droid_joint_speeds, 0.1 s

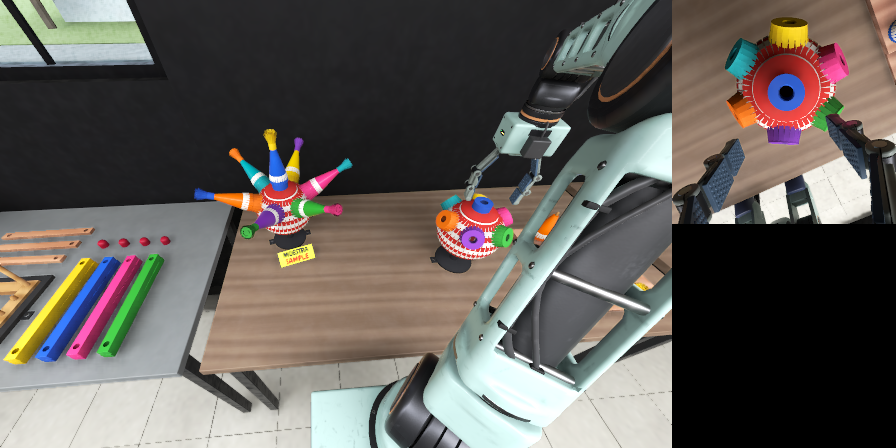R joints 45 19 14 88 -4 74 -19, 438 -279 287, 1 0 -100, -21 -98 0, 95. Torso joints 341. Base. Camera 1 129 661, 70 -5 -71, -7 -100 0

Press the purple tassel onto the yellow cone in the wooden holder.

[0.12, -0.40, 0.05, 0.64, 0.07, -0.23, -0.57, 0.07, 0.000, 0.000, 0.000, 0.00]
